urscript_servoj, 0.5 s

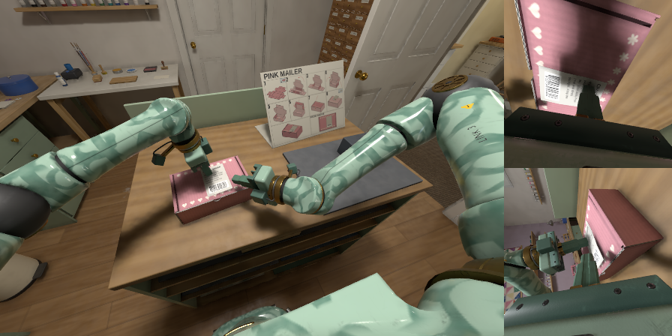R joints 107 44 -138 136 -12 -60 33, 453 -79 973, 71 62 -33, -14 -34 -93, 0. L joints 85 13 -77 78 112 -103 11, 536 -2 947, 2 -21 -98, 99 11 0, 0. Torso joints 313. Base. Head -18 47. Camera 151 -25 1348, 65 -21 -73, -31 -95 0
servoj([1.8725, 0.7701, -2.4011, 2.3721, -0.2010, -1.0522, 0.5820]) # right
rq_move(255) # right
servoj([1.4798, 0.2232, -1.3526, 1.3542, 1.9461, -1.7905, 0.1931]) # left
rq_move(255) # left
set_torso([0.313])
set_base([0.000, 0.000, 0.0000])
set_head([-0.3155, 0.8204])

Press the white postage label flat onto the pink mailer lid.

servoj([1.8003, 0.9496, -2.0541, 1.9771, -0.9212, 0.2280, 0.2777]) # right
rq_move(254) # right
servoj([1.4739, 0.2230, -1.3529, 1.3511, 1.9436, -1.7893, 0.1896]) # left
set_base([0.000, 0.000, -0.0003])
